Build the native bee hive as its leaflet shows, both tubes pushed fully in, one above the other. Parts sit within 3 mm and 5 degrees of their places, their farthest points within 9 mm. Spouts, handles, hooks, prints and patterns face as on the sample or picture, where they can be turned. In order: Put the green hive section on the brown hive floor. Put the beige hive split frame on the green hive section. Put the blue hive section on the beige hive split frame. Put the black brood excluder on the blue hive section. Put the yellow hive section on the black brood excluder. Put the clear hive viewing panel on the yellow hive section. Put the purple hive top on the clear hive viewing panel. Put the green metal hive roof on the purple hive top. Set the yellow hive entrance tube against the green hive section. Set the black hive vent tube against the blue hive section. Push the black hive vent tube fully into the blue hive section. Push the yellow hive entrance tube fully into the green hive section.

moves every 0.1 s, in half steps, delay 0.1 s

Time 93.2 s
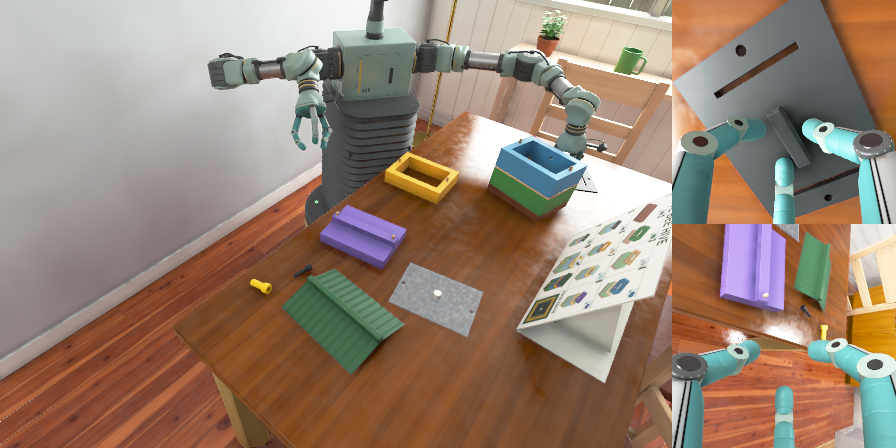C543 R487652500511564424422458453050t500467646i528517646m472517646e414629563 L704697538515599497480500402039t500528647i524486647m476487646e674632607

L500500502
Lm500499501
hold
Lt500491500i493504500m507503501
Lt500487500i490506500m510505500
L500500502500500500500i490506500m510506500
Lt500497498i496503498m504503498
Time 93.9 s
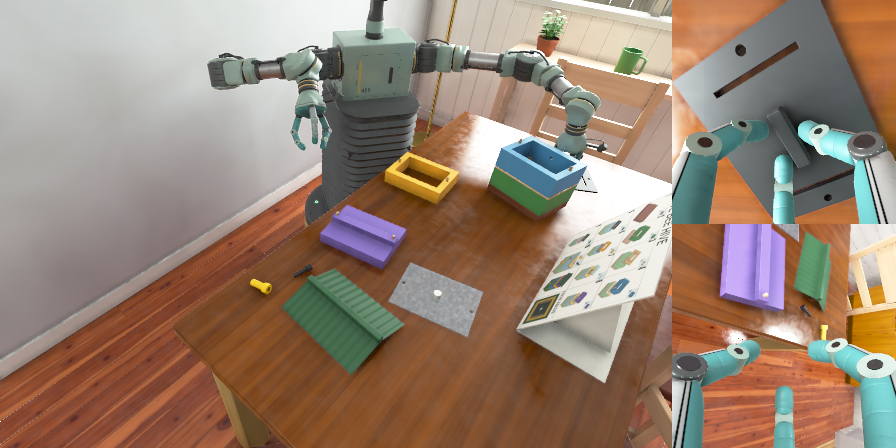C543 R487652500511564424422458453050t500467646i528517646m472517646e414629563 L704697538515599497480500402023t500519647i517490647m483490647e674632607

Lt500492494i489506493m510506493
Lt500485491i481511487m518511487
Lt500482490i480512486m520512486
Lt500482491i483512489m518512489
